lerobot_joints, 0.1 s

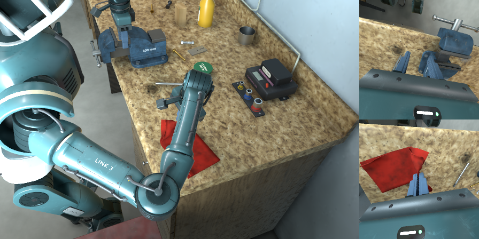R joints 75 49 -68 109 96 -91 44, 424 -156 471, -6 28 -96, -24 93 29, 3. L joints 100 57 -80 130 107 -101 76, 327 202 542, 0 0 -100, -2 100 0, 45. Torso joints 416. Base. Camera 184 -730 1180, 25 61 -75, 94 -33 5
{"right_j1.pos": 75.2, "right_j2.pos": 49.1, "right_j3.pos": -67.9, "right_j4.pos": 108.9, "right_j5.pos": 96.1, "right_j6.pos": -91.0, "right_j7.pos": 44.4, "right_grip.pos": 3, "left_j1.pos": 100.3, "left_j2.pos": 57.4, "left_j3.pos": -79.6, "left_j4.pos": 129.6, "left_j5.pos": 106.8, "left_j6.pos": -101.0, "left_j7.pos": 75.6, "left_grip.pos": 41, "t1.pos": 416.1, "forward.pos": 0.0, "left.pos": 0.0, "turn_left.pos": 0.0}

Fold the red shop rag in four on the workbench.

{"right_j1.pos": 70.2, "right_j2.pos": 56.4, "right_j3.pos": -63.6, "right_j4.pos": 102.8, "right_j5.pos": 104.3, "right_j6.pos": -88.3, "right_j7.pos": 30.8, "right_grip.pos": 0, "left_j1.pos": 100.2, "left_j2.pos": 57.4, "left_j3.pos": -79.7, "left_j4.pos": 129.6, "left_j5.pos": 106.7, "left_j6.pos": -101.0, "left_j7.pos": 75.6, "left_grip.pos": 41, "t1.pos": 416.1, "forward.pos": 0.0, "left.pos": 0.1, "turn_left.pos": 0.0}
